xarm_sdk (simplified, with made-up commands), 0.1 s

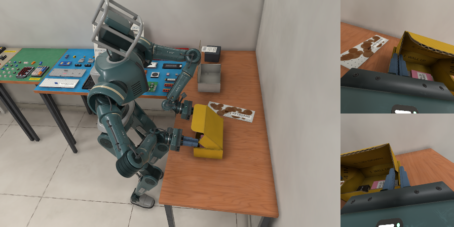R 443 -178 115, 98 10 -16, 11 -99 2, 14. L 451 34 112, 96 10 -26, 11 -99 3, 2. Base. Camera 594 -955 1099, -23 68 -70, 97 24 -8
right.set_servo_cartesian([443.2, -177.8, 114.7, 172.3, -80.6, 13.8])
right.set_gripper_position(108)
left.set_servo_cartesian([451.0, 33.6, 111.5, 172.7, -75.0, 13.4])
left.set_gripper_position(14)
base.move(0.0, 0.0, 0.0)

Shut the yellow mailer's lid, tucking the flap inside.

right.set_servo_cartesian([441.1, -191.1, 118.7, 152.9, -74.3, 36.3])
left.set_servo_cartesian([450.9, 34.6, 109.0, 173.4, -74.2, 13.1])
left.set_gripper_position(0)
base.move(0.0, -0.1, 0.0)
